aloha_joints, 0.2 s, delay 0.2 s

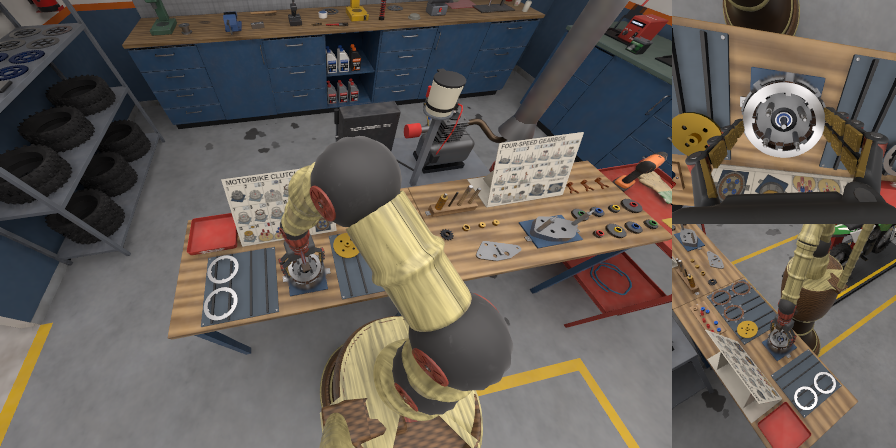R joints -28 10 41 103 0 26 18, 441 218 77, 1 0 -100, -18 98 0, 119. Torso joints 321. Base. Camera 46 180 926, 55 -11 -83, -20 -98 0
[-0.487, 0.172, 0.712, 1.795, 0.002, 0.452, 0.307, 0.90, 0.321, 0.000, 0.000, 0.000]

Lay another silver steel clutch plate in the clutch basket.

[-0.486, 0.180, 0.715, 1.791, -0.001, 0.449, 0.299, 1.00, 0.321, 0.000, 0.000, 0.000]
